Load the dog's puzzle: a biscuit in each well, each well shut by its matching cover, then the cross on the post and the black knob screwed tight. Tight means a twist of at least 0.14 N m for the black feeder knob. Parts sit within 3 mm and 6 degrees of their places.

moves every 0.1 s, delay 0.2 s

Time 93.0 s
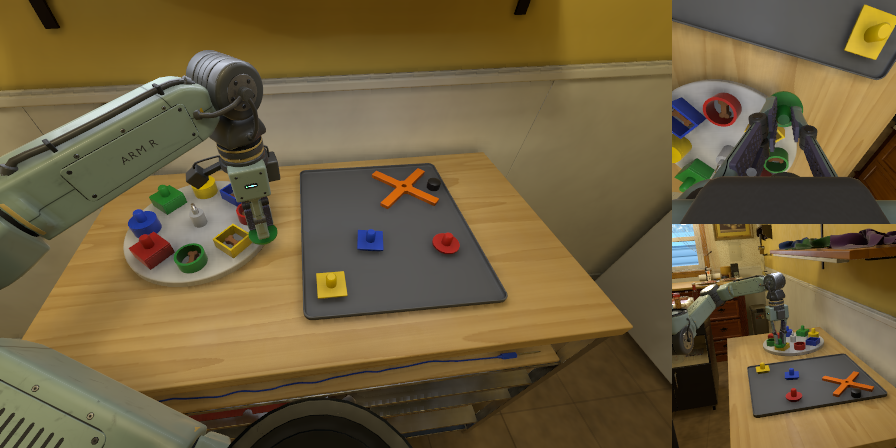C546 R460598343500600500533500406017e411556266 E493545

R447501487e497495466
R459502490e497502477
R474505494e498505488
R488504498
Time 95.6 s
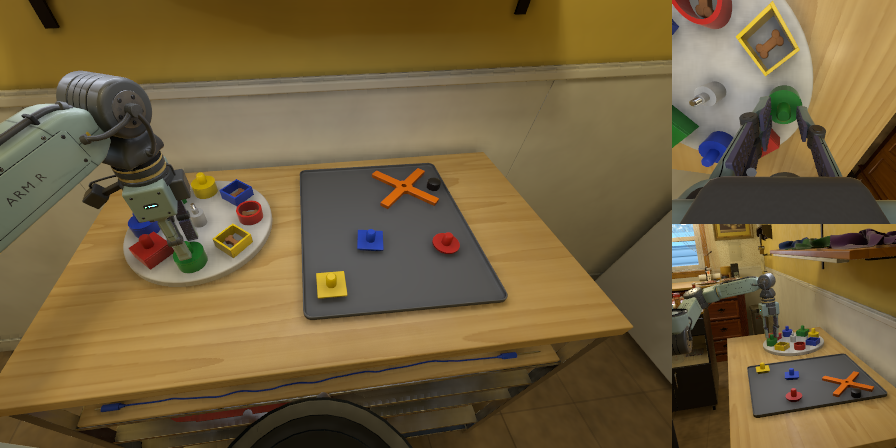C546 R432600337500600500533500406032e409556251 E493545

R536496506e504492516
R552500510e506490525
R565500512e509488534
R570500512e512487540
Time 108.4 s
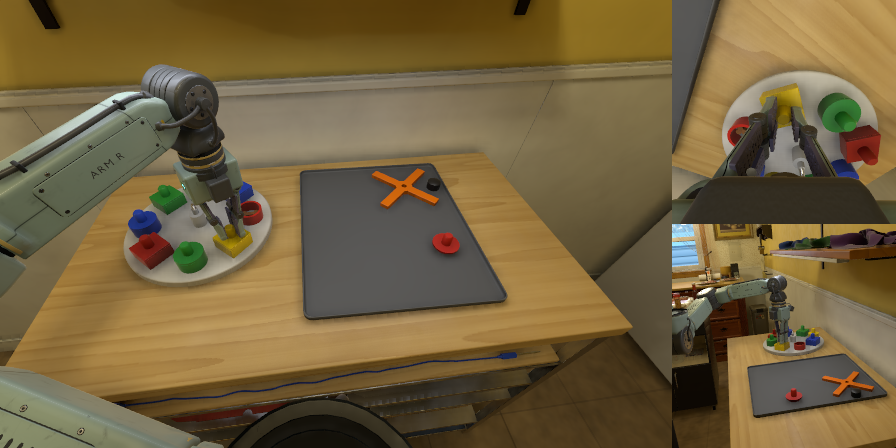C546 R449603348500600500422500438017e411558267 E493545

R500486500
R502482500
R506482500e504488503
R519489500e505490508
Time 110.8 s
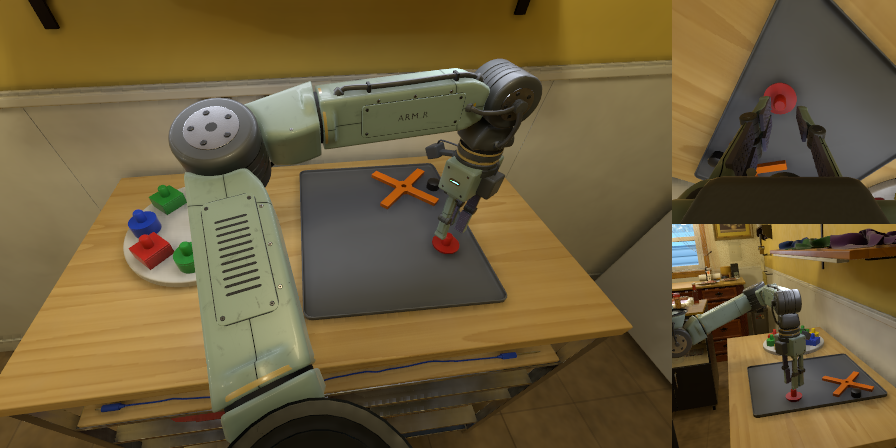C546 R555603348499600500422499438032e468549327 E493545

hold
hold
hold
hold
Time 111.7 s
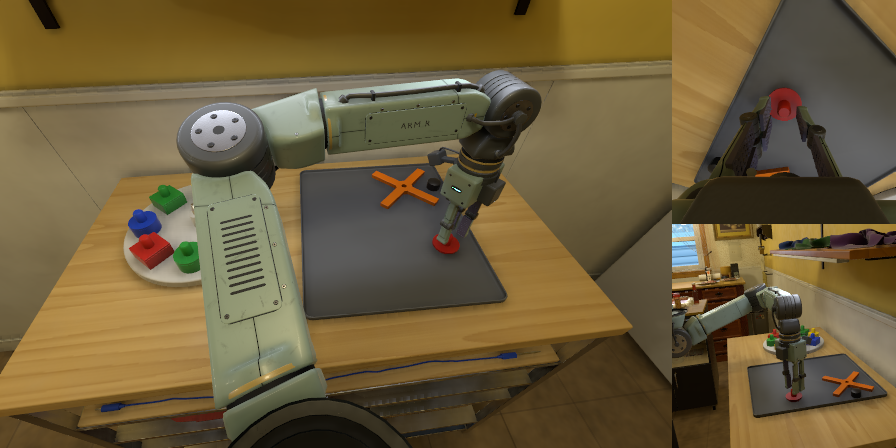C546 R556608348500600500422500438032e468552327 E493545

R500505500
hold
R500500500
hold
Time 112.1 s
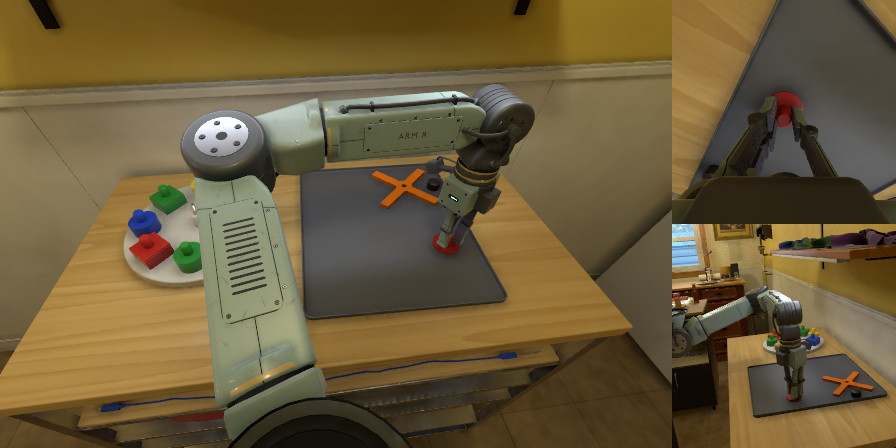C546 R556611348500600500422500438017e468553328 E493545

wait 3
R500491500
R497482500e498490496
R487473502e490485491
R475472505e480488488
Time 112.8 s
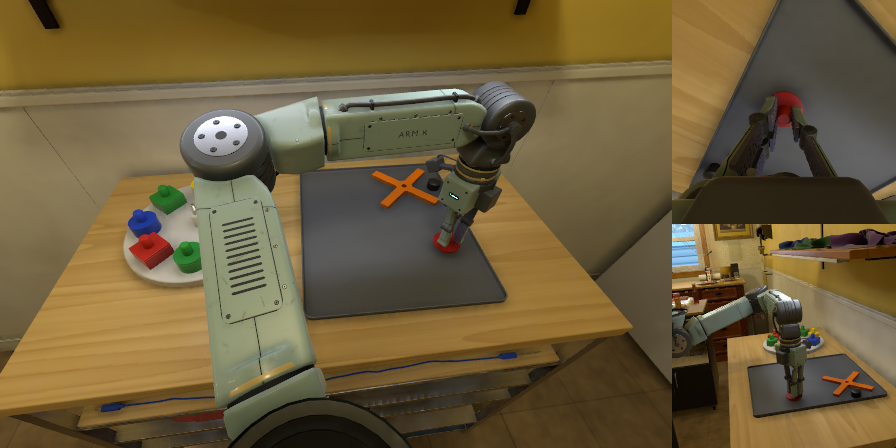C546 R556608348500600500422500438017e468553328 E493545

R458479508e467495483
R445489510e458501479
R437496511e454505475
R436499512e455508473
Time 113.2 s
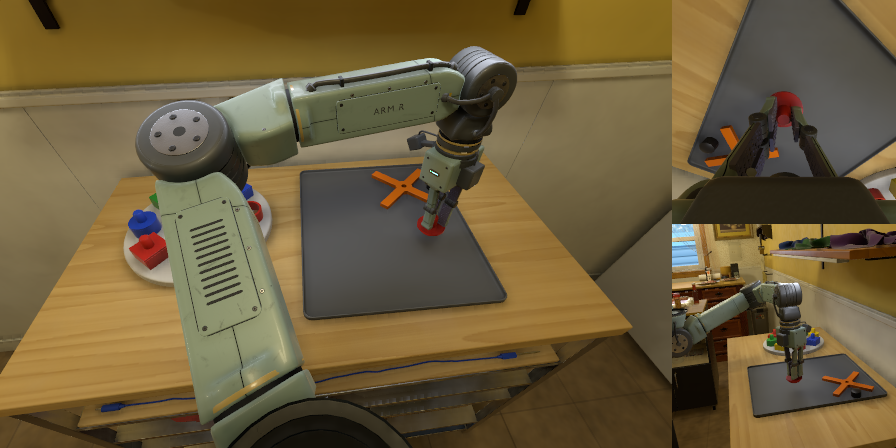C546 R539598351500600500422500438017e455549321 E493545

R435500512e458510472
R435500512e462509471
R436500512e466508471
R435501512e469509470
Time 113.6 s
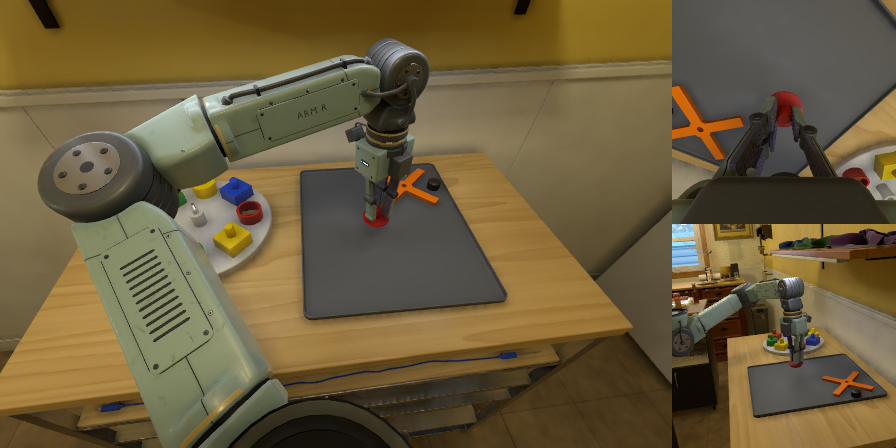C546 R513598356500600500422500438017e437553309 E493545

R436500511e473508471
R435500512e477508473
R435500512e481506476
R436501512e485493473
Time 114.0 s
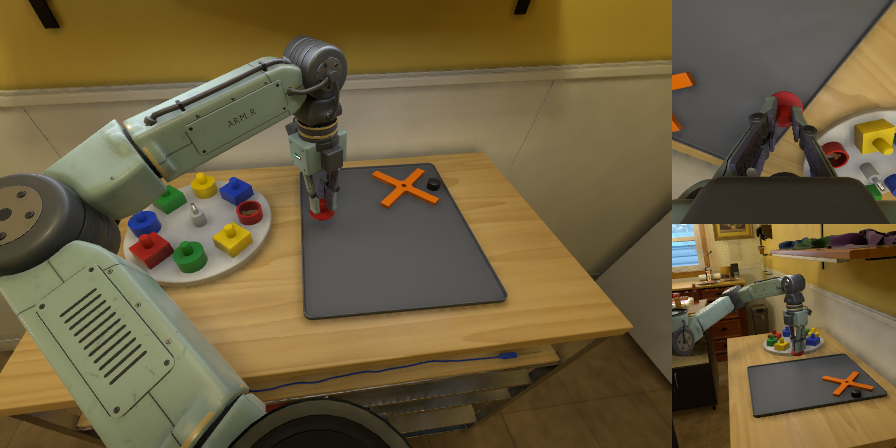C546 R486598362500600500422500438017e426556297 E493545

R439500511e489489476
R444499510e491496482
R458502507500500500500e493503489
R473505505
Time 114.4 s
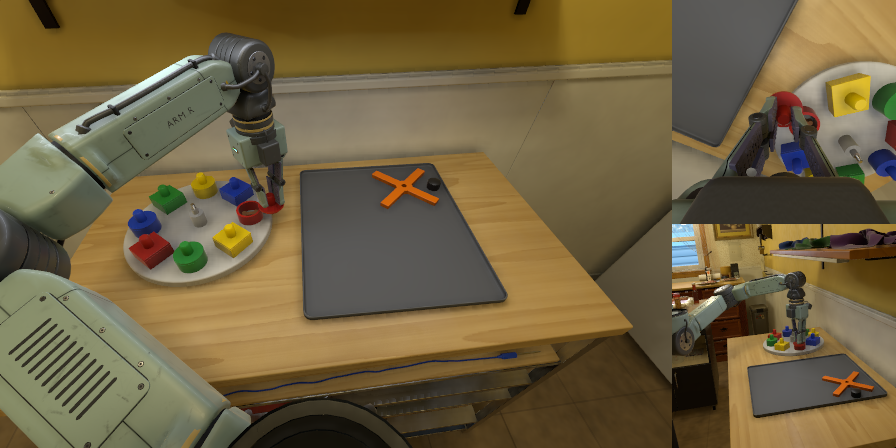C546 R461598367500600500422500438017e420555288 E493545

R488504502
R496501501
hold
hold
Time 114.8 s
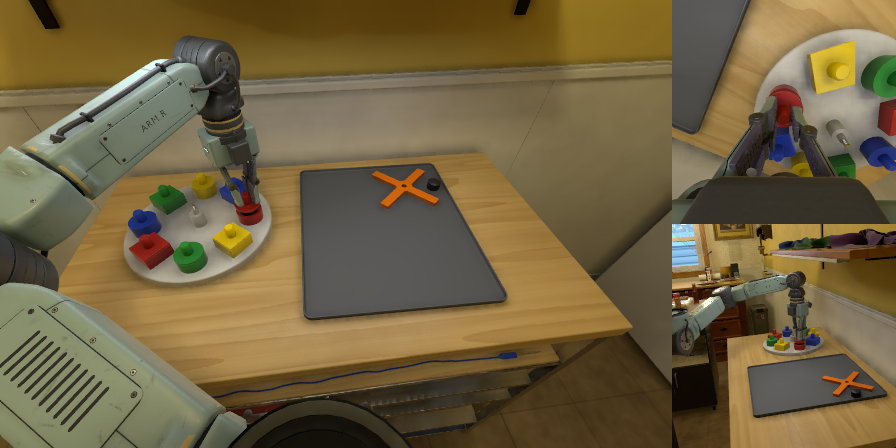C546 R453600368500600500422500438017e419556286 E493545

R501500500
R501502500
R501503500
R500505500
R500505500
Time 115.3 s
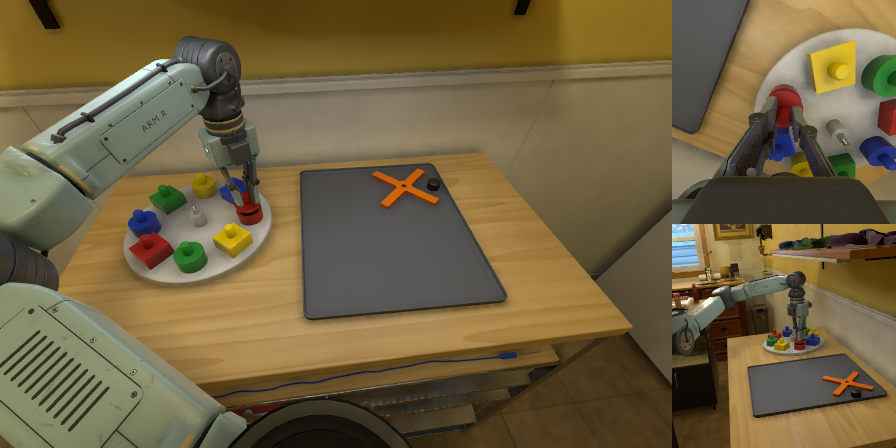C546 R454600368500600500422500438017e419557286 E493545

R500505500
R500504500
R500505500
R500505500
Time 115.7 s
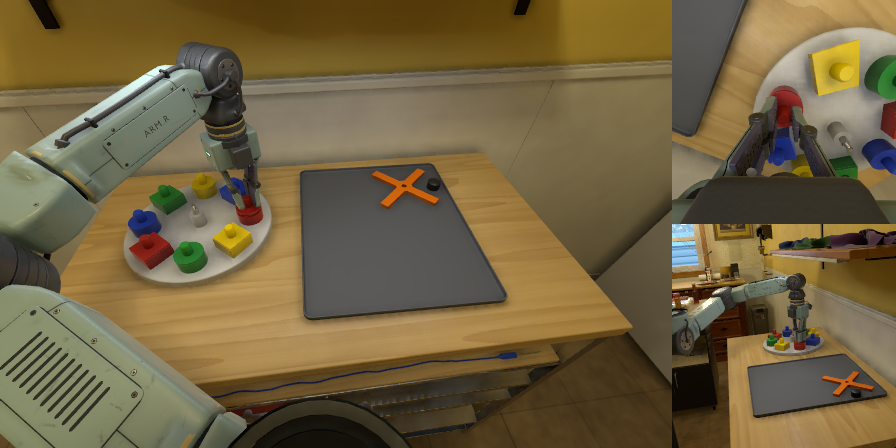C546 R454602368500600500422500438017e418558286 E493545

hold
hold
R500501500500500500515
R501499500
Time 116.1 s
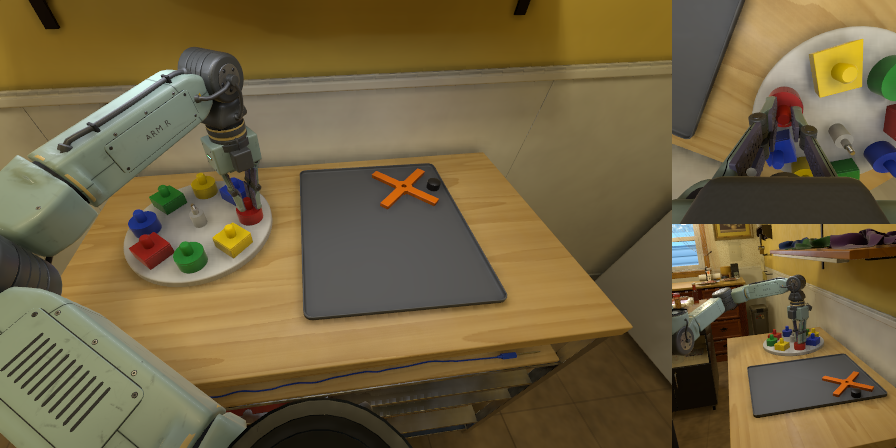C546 R454603368500600500422500438017e418558286 E493545

R509495498500501500500
R520490496500503500540e504492503
R537490493500506500540e507490508
R552494492500509500537e510492514
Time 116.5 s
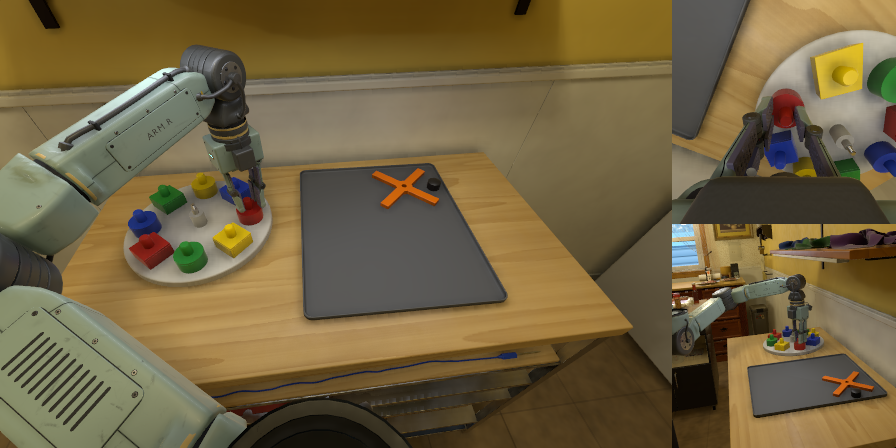C546 R457601367500600500421500439036e419557287 E493545

R562498493500510500500e515495523
R565500497500511500500e520495529
R565500502500511500500e525496534
R564500507500511499500e530496537
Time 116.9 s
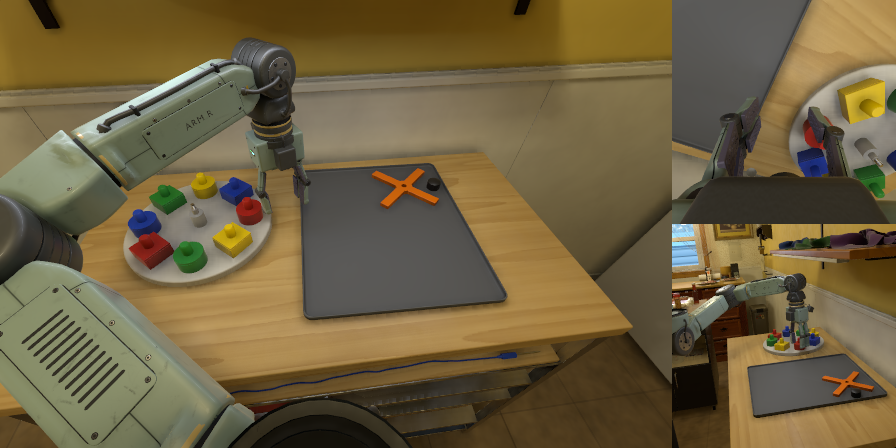C546 R480600364500600500413500450071e425554295 E493545

R562500513500511499500e534498538
R558500517500511500500e538499538
R559501523500511500500e544500539
R557503528500511499500e547502537
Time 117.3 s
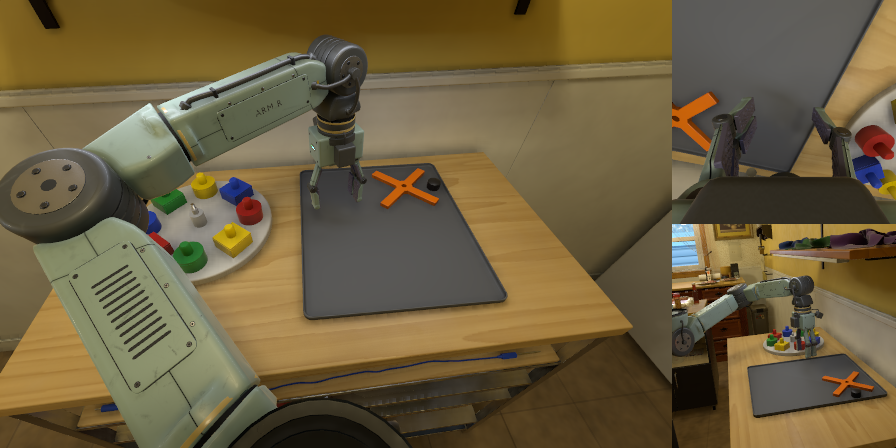C546 R506600368499600500406499465073e439553310 E493545

R554505533500511499500e550504534
R553506537501511499500e554507532
R548507540501510500500e557508528
R543507541501510500500e557508523
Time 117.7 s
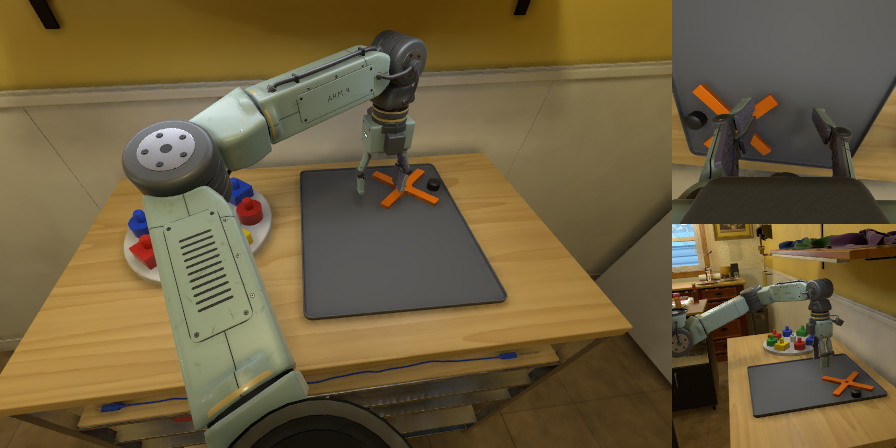C546 R529601381500600499402500480073e460554325 E493545

R531506533501507500500e545506515
R519505523501504500500
R508502512
R501501505501501499500
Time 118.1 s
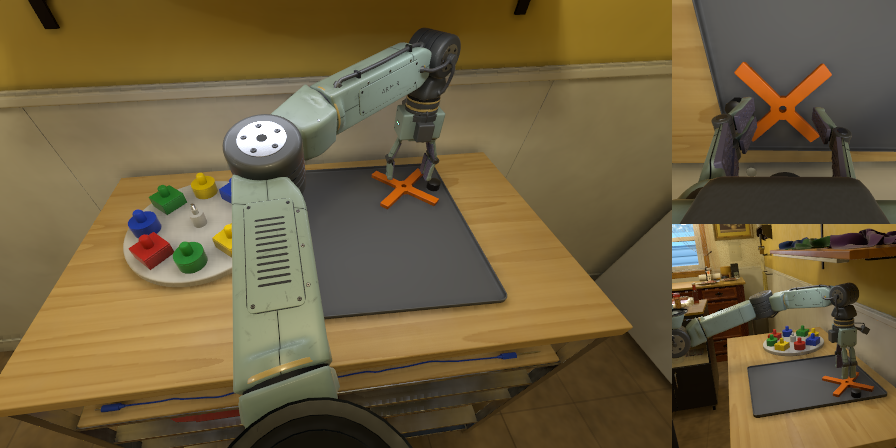C546 R544604394499600499400499490073e480557332 E493545

hold
R498500500501500500500
hold
hold
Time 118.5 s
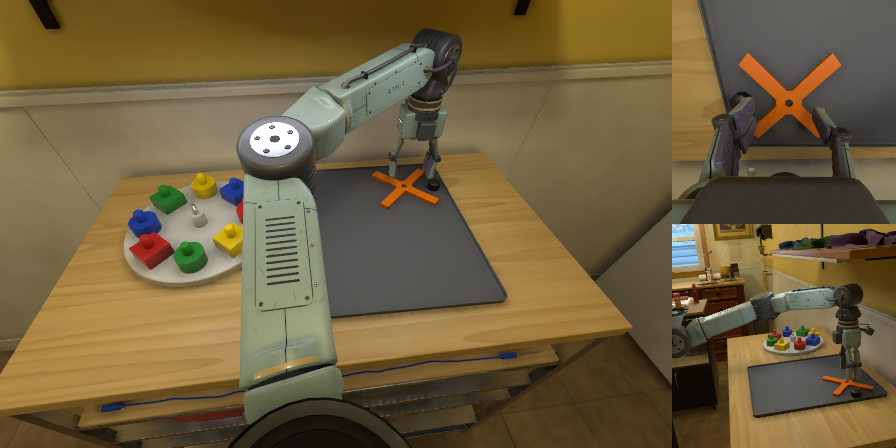C546 R544604395500600500400500491073e481557332 E493545

R500504501
R500510501
R499517500
R499521500
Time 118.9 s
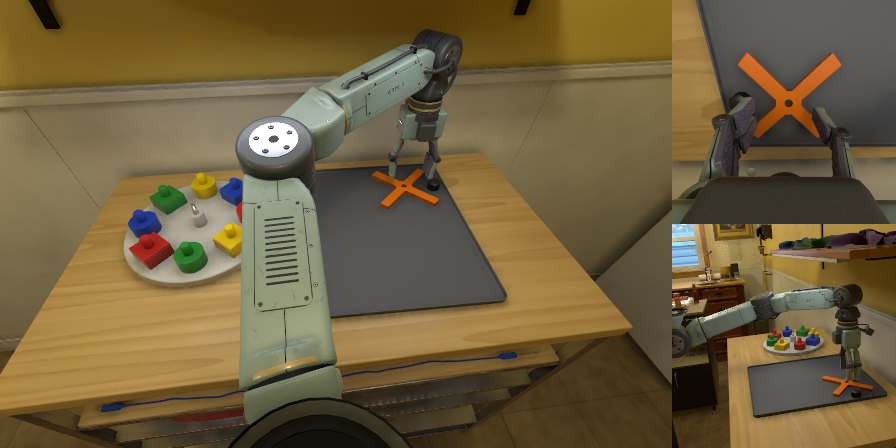C546 R544605395500600500400500491073e481558332 E493545

R499520500
R500514500500500500479
R500508500
R500504500
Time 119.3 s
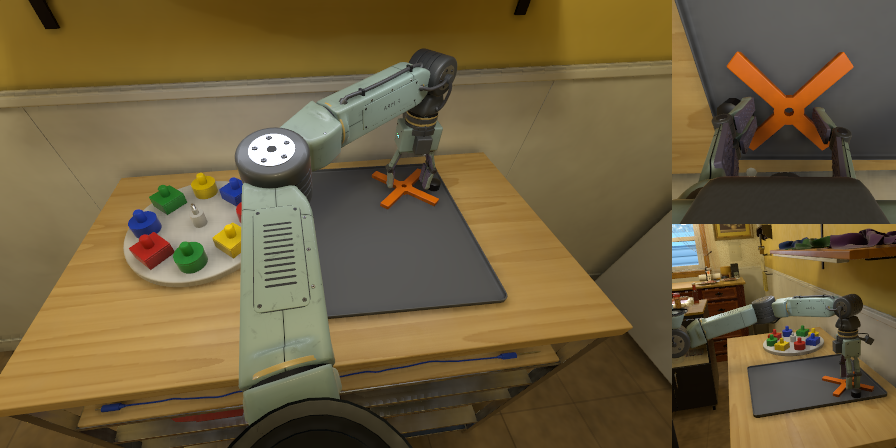C546 R544613395500600500400500491073e479562333 E493545

hold
hold
R500494500e501494499
R497487499e499490498
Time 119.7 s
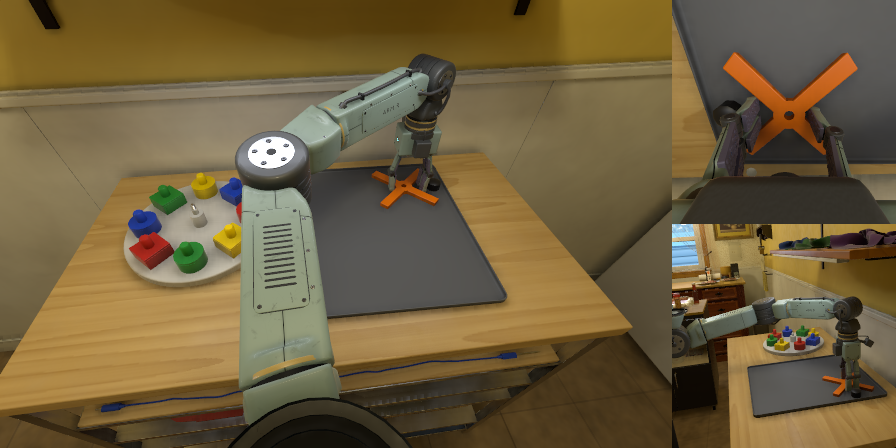C546 R544614395500600500400500491062e479563333 E493545

R487477496500497500500e490486495
R474470493500494500500e478483490
R458466489500491499500e464482485
R445467485500489500500e455483480
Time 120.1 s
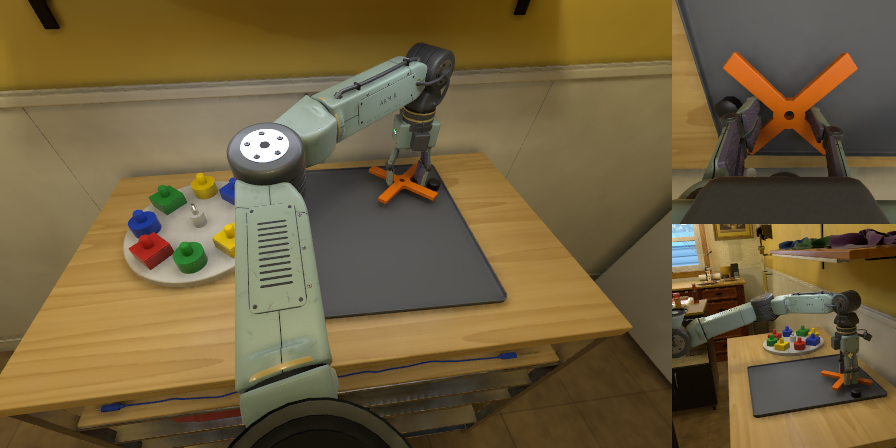C546 R539606394500600500401500487061e475558331 E493545

R437473482499486500500e450486475
R435481481499486500500e450490472
R436491482499486500500e453495471
R435497482499486500500e454498469
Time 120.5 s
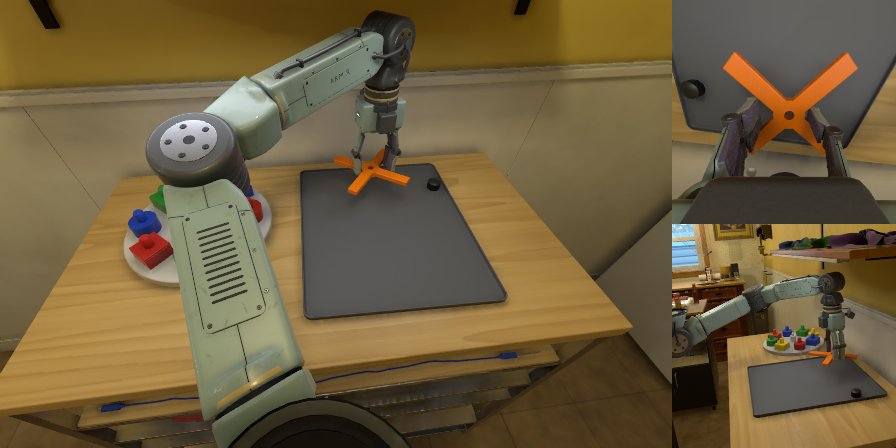C546 R515595388500600501405501470061e455552322 E493545

R435500482499486500500e458500468
R435500482499486501500e461500465
R435500482499486501500e465500464
R435500482499486500500e468501464
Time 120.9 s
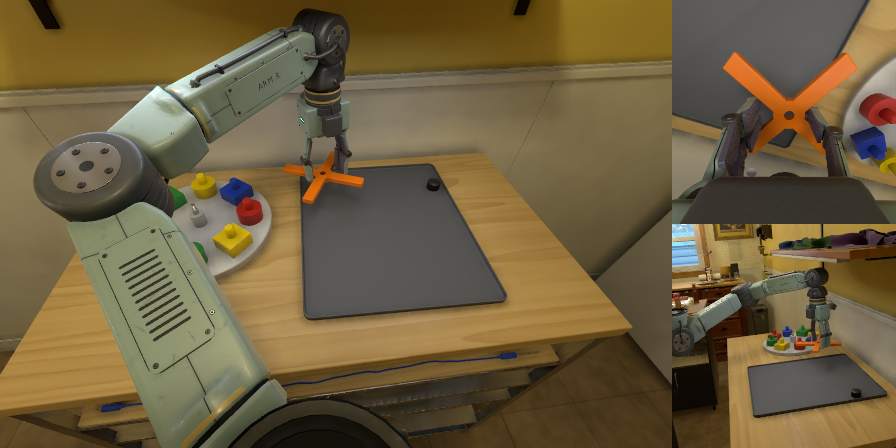C546 R488594380500600500413501451061e437551308 E493545

R435500482500486500500e471502464
R435500482500486500500e474502464
R435500482500486501500e478501466
R437500483499486501500e482501468
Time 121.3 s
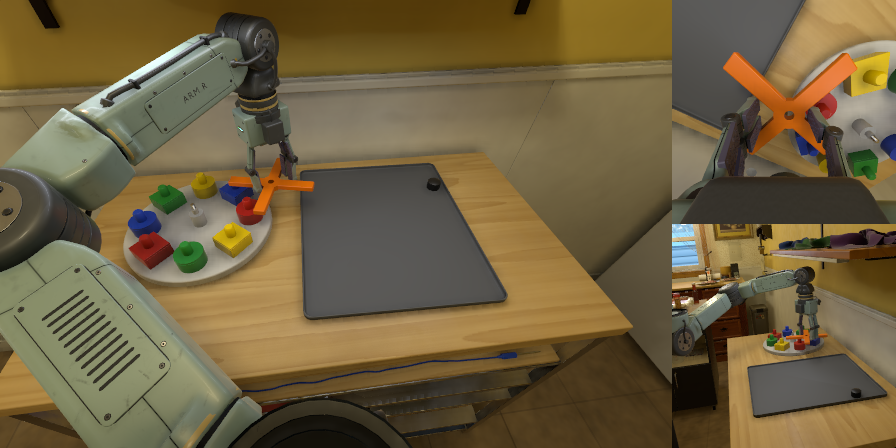C546 R461594373501600500424501435061e424552293 E493545

R440500484499487500500e485502471
R444500485500488500500e488501475
R457502488500491501500
R474504492500494501500
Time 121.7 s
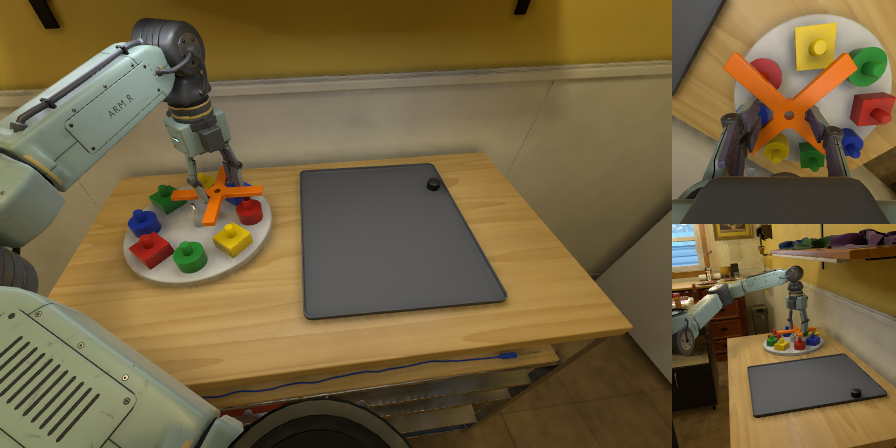C546 R436594367501600500438500422061e417553280 E493545

R488504497
hold
hold
hold
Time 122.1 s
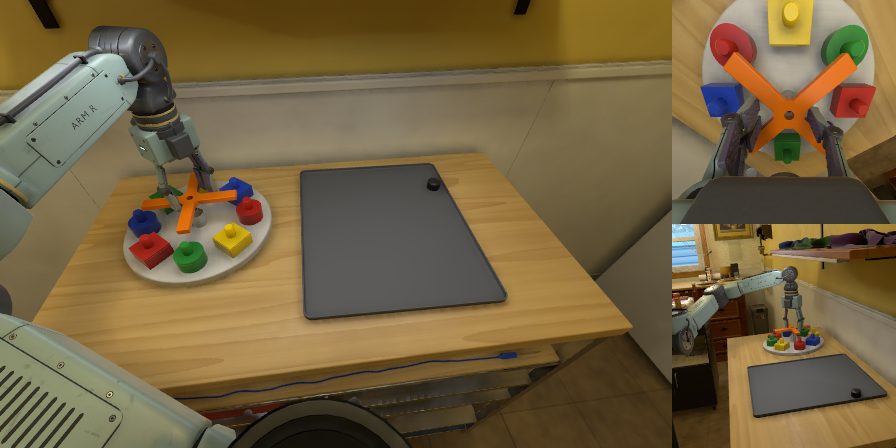C546 R429595365500600500442500418061e416554277 E493545

R500500500
R500502499
R500504499
R500505500
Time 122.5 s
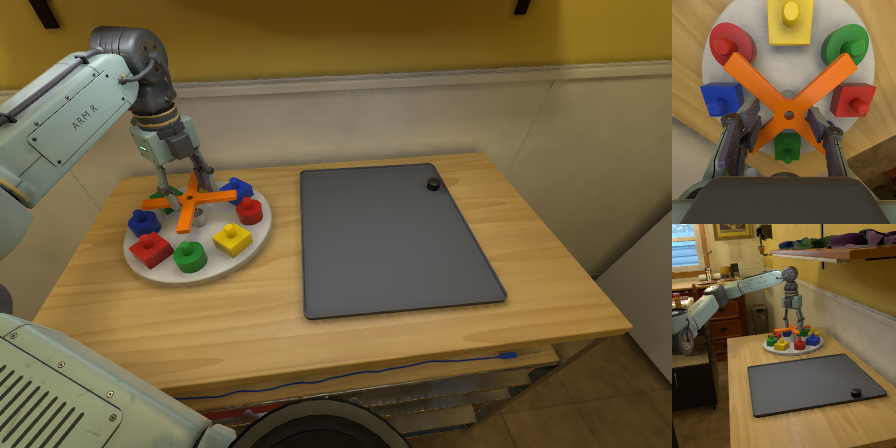C546 R429596365500600500442500419061e415554277 E493545

R500505500
R500505500
R500505500
R500505500
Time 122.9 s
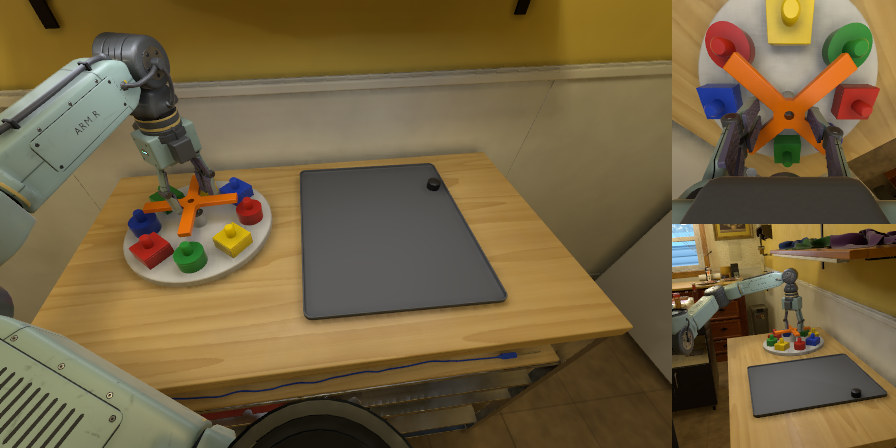C546 R429598364500600500442500419061e415555277 E493545

R500506500
R500506500
R500505500
R500504500
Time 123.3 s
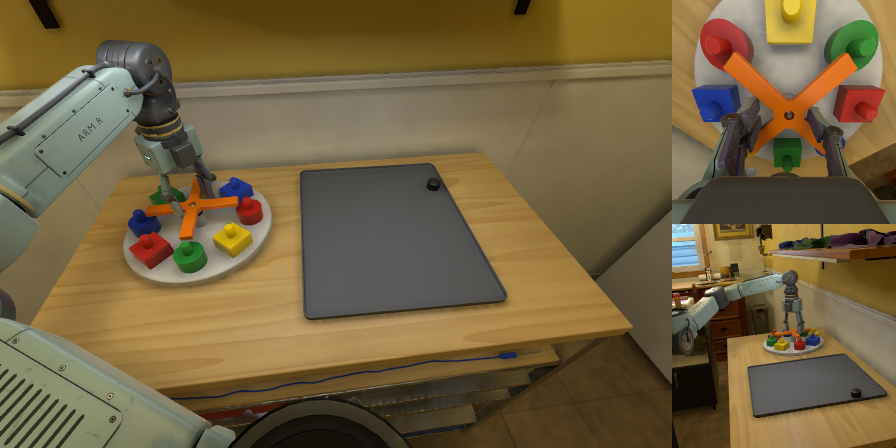C546 R429600365500600500442500419061e415557277 E493545

R500505500
R500505500
R500504500e500499499
hold
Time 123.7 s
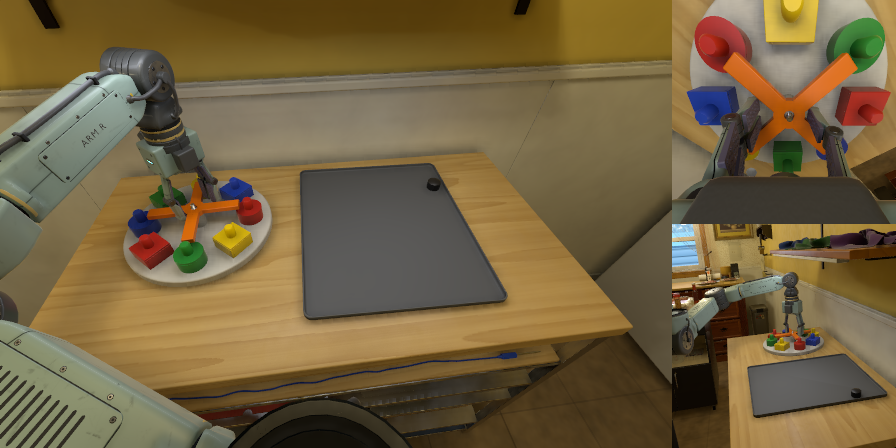C546 R429602365500600500442500419061e414558277 E493545

hold
R500500500500500500511
R500499500
R500493500
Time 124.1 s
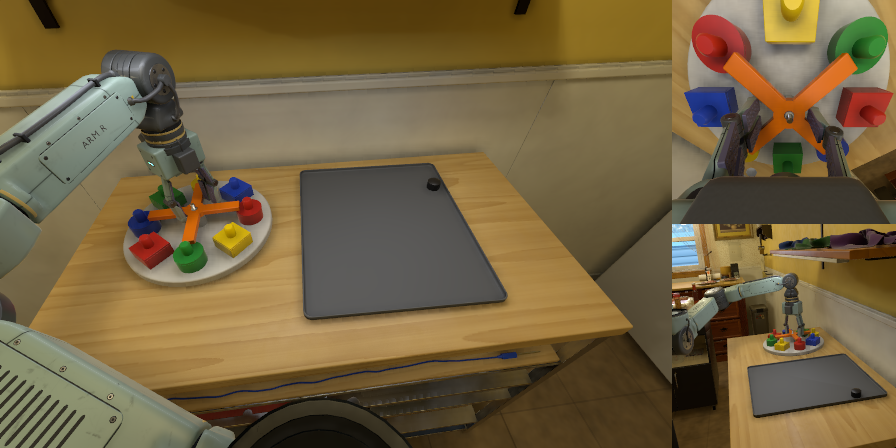C546 R429603365500600500442500419061e414557277 E493545

R503486501500499500479
R513484503500494500500
R526486506500488500500e507488510
R543492511500481500500e511487517
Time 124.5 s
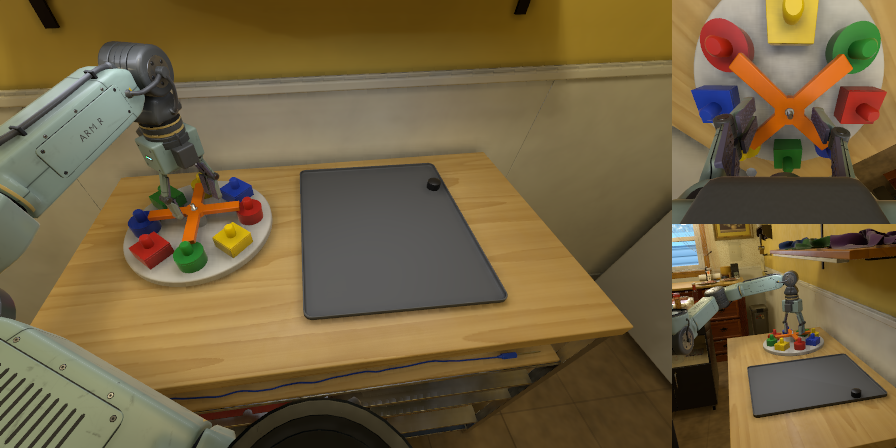C546 R431598365500600500445500417066e415555278 E493545

R556497515500474500500e515488525
R564500517500471500500e518489528
R567500517500470500500e521488531
R567500516500470500500e524488532
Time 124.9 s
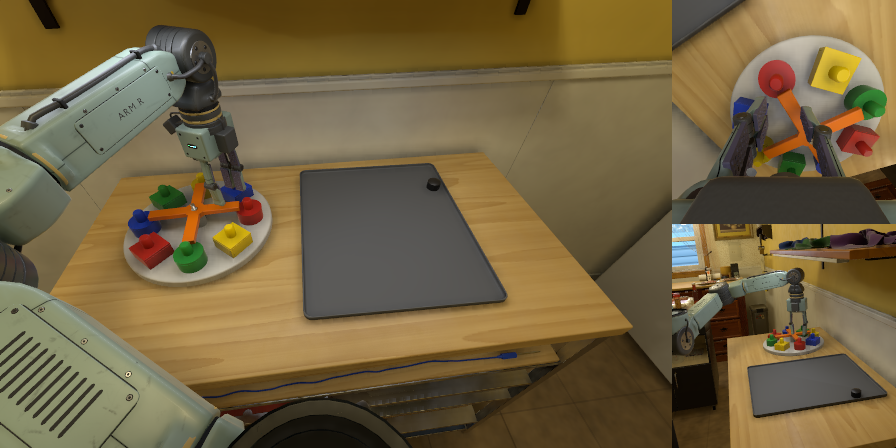C546 R452596370500600500475500403043e421550287 E493545

R568500517500469499500e528488533
R565500517501469499500e531489533
R566499517501469500500e532498536
R566499517500469500500e534505538
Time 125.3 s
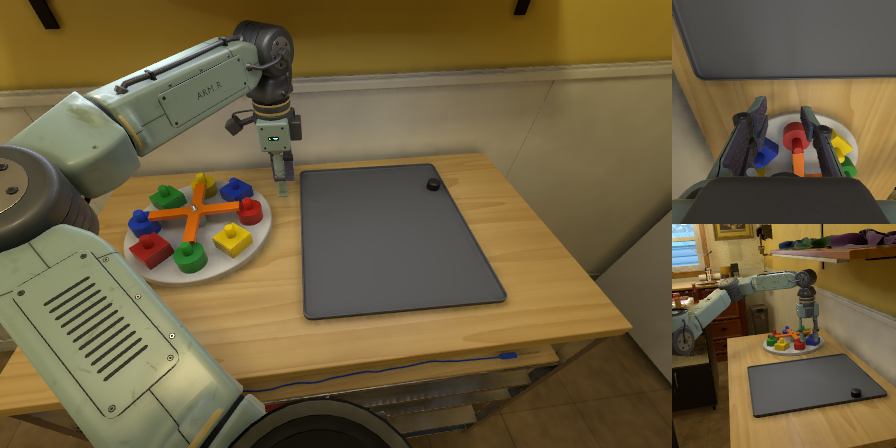C546 R479596377500600500518500402043e433545300 E493545

R568501517500469499500e539503537
R566501517501469499500e543497532
R565500517501470500500e547495529
R566502517501470500500e551497528
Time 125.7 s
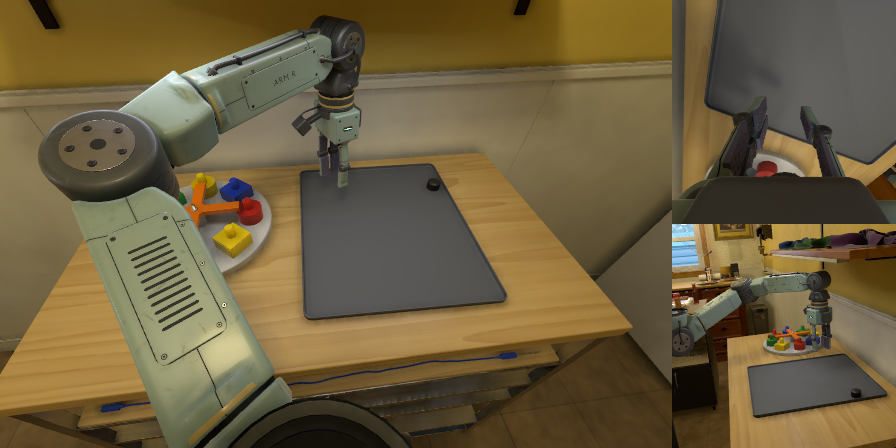C546 R504597383500600499554499416043e444546312 E493545

R567505517500469500500e554500526
R567508517501469500500e557503524
R566510517501469500500e559507521
R564513517501470499500e560510517
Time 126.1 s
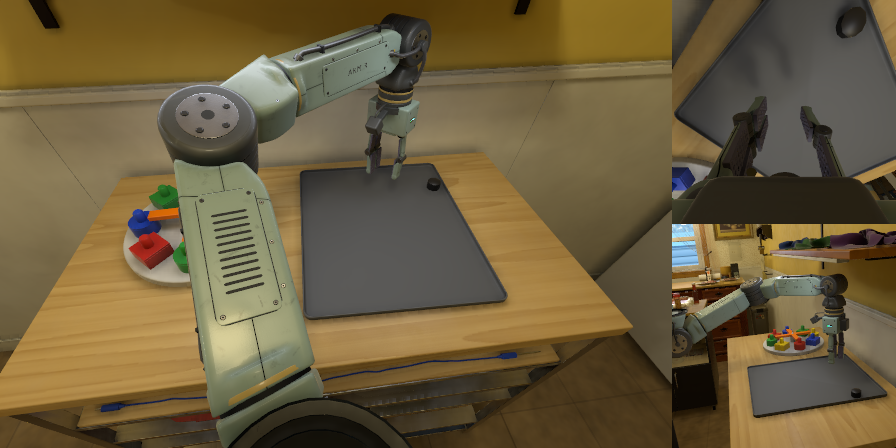C546 R534598390499600499587500450043e472545326 E493545

R558513515501473499500e557512513
R543510511501480500500e544510507
R528507507501487500500
R511504505
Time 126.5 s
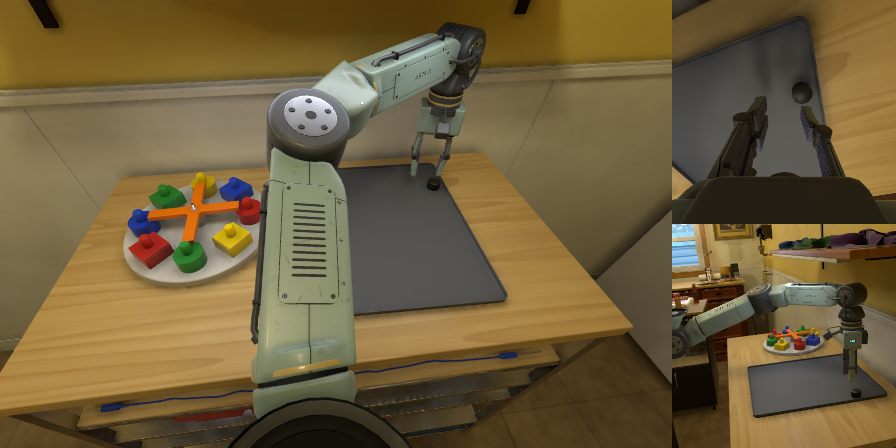C546 R558603396500600499599500485043e495550331 E493545

R503502502501498499500
hold
hold
hold
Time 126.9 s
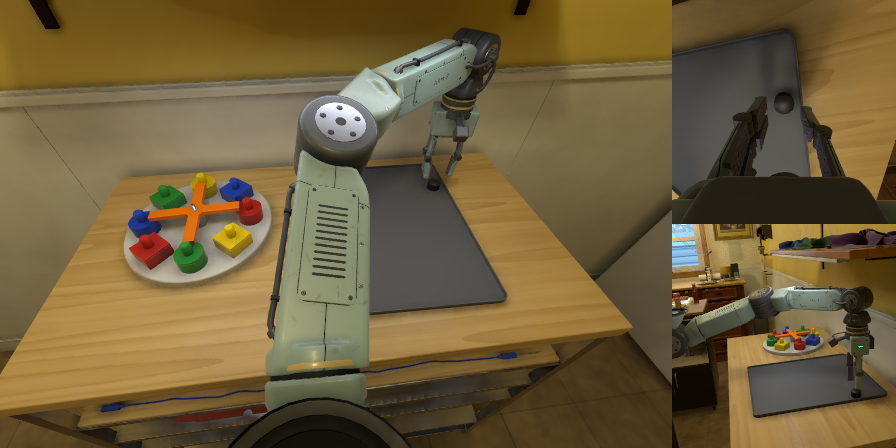C546 R561604397500600500600500491043e498551332 E493545

hold
R499500501
R499502501
R500510501
R500517500
R500519500
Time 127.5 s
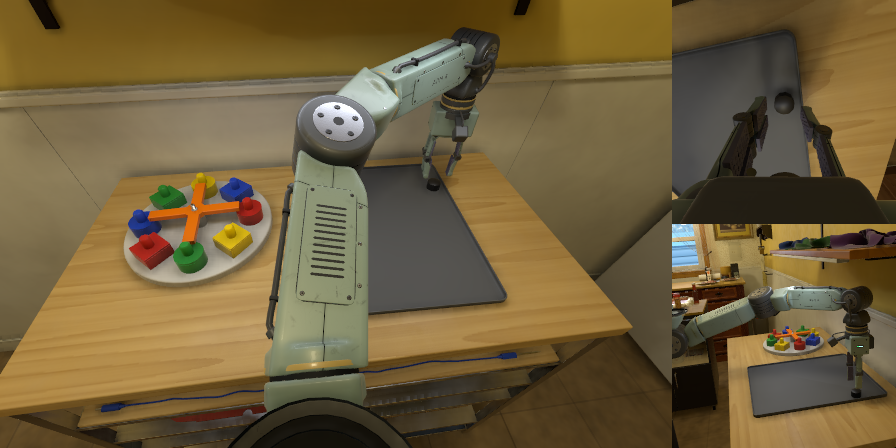C546 R561604397500600500600500491043e498552332 E493545

R500516500500500500478
R500510500
hold
hold
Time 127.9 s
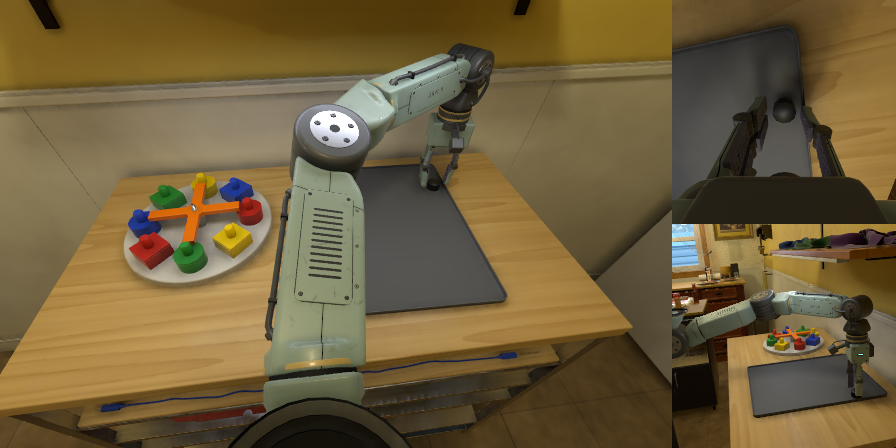C546 R561611397500600500600500491042e497554333 E493545

hold
R500494500
R497487499500498500500
R487477496500492500500e490483495
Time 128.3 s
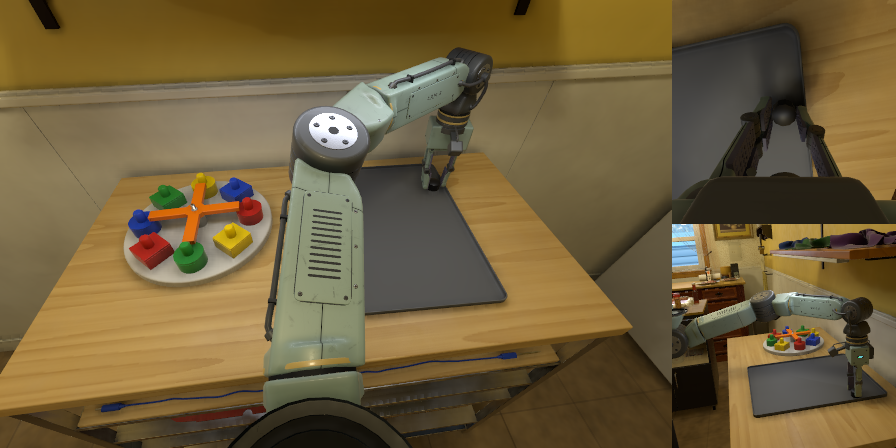C546 R561612397500600500600500491031e497555333 E493545

R473471493500485500500e476477491
R455467488500474500500e458476488
R441468484499466500500e445482485
R433474483499462500500e438491483
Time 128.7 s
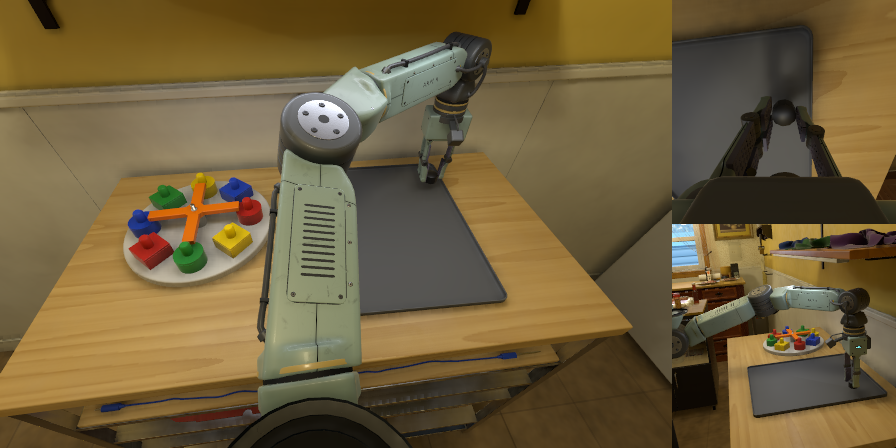C546 R553602395500600501600500506030e487546330 E493545

R432482482499461500500e440495479
R431492482499460500500e441502477
R431497482499460500500e444504474
R430500482499459500500e448500469
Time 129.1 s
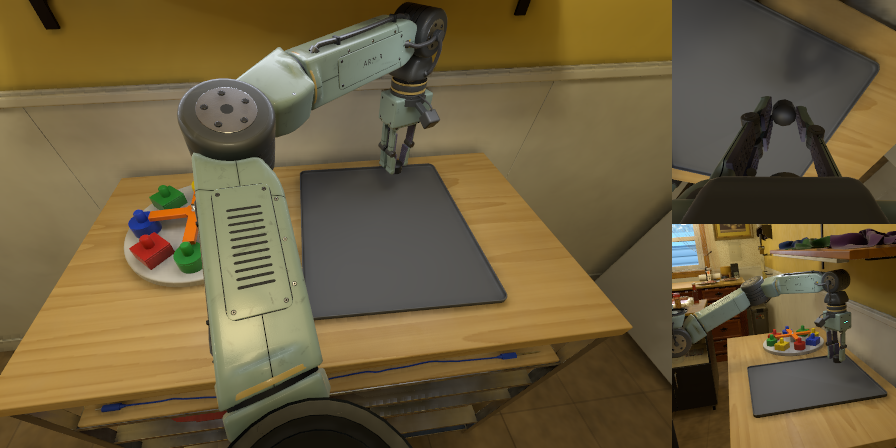C546 R526592388500600501582499557030e461543321 E493545

R429500482499459500500e452496465
R431500481499459500500e455505466
R430500481499459500500
R431501482499460500500
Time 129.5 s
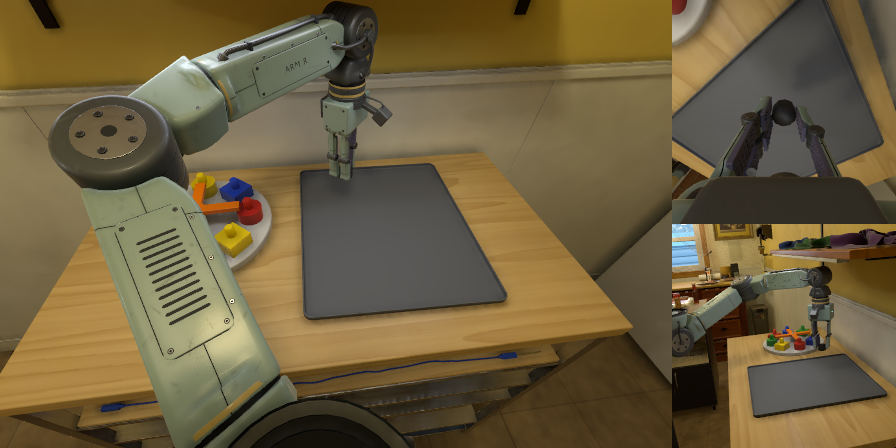C546 R498592381500600501538499592030e440544308 E493545

R430500482499459501500e470495459
R431500482500460500500e475493460
R432500482500461500500e479493461
R430500482500459500500e481495463
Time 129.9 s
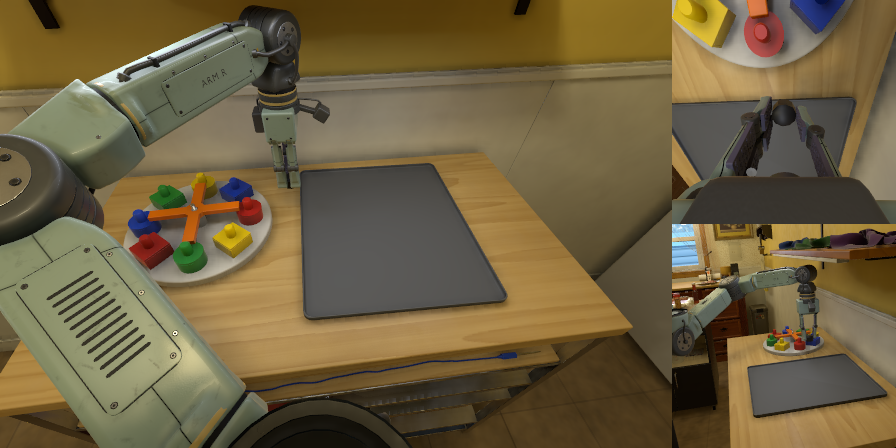C546 R469592374500600500481500598030e427543292 E493545

R433500482499461501500e486495467
R437500483499464501500e489496472
R448501486500470501500e492498478
R465503491500479501500e495499486
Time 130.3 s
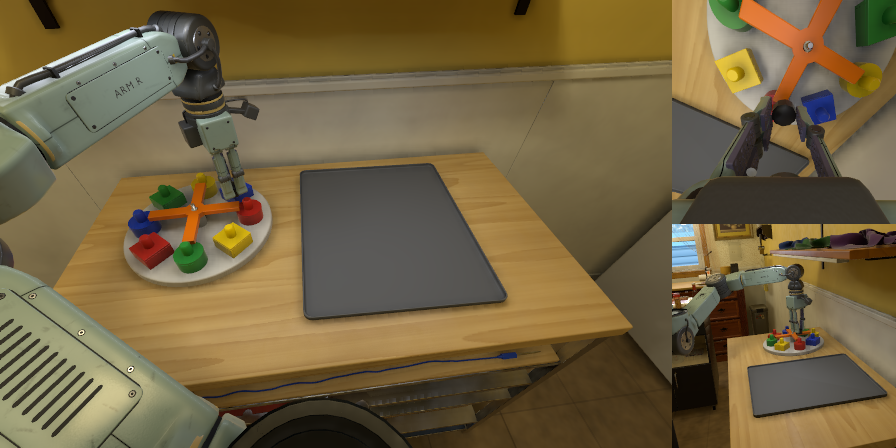C546 R441592366500600500431500573030e421542278 E493545

R480505495500488500500
R493504498500495500500
hold
hold
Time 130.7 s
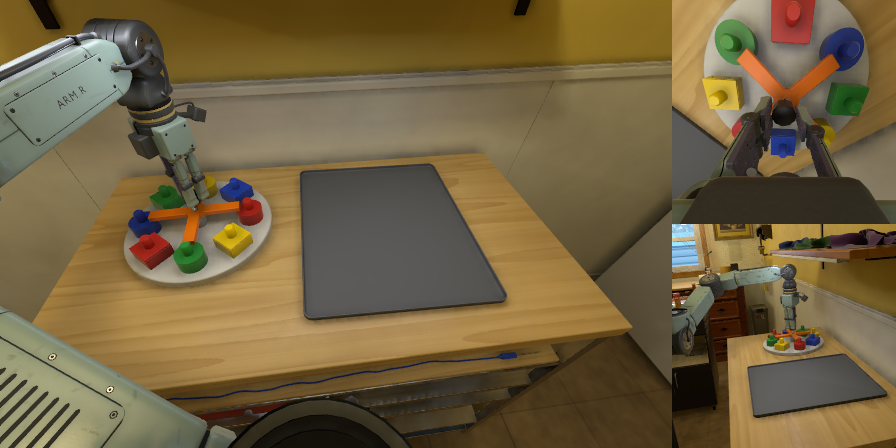C546 R428594363500600500414500552030e419542273 E493545

hold
R500501501
hold
R499503500
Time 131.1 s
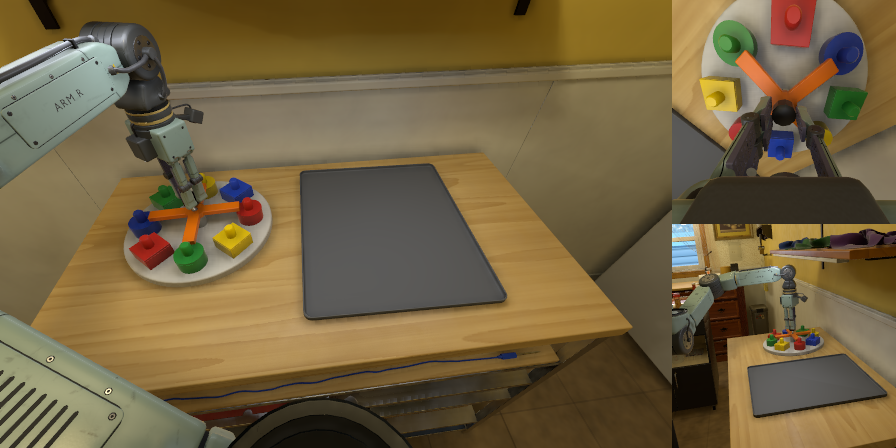C546 R428594363500600500414500551030e419542273 E493545

R499504500
R500505500
R500504500
R500504500
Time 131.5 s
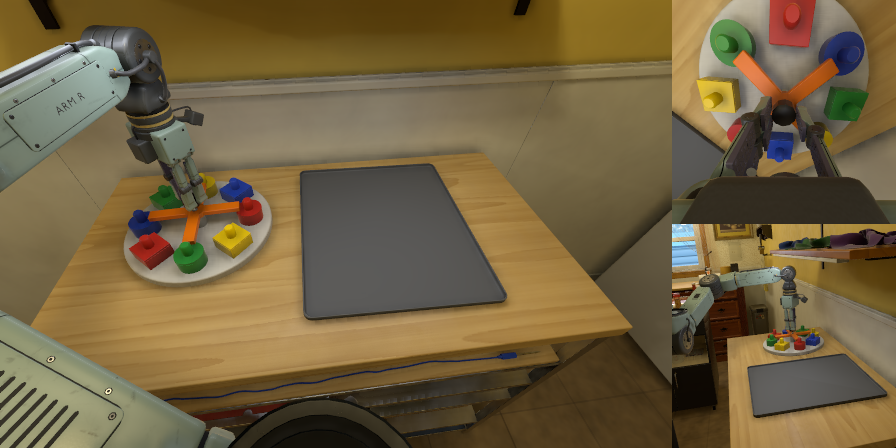C546 R427595363500600500414500551030e418543273 E493545

R500505500
hold
R500502500
hold
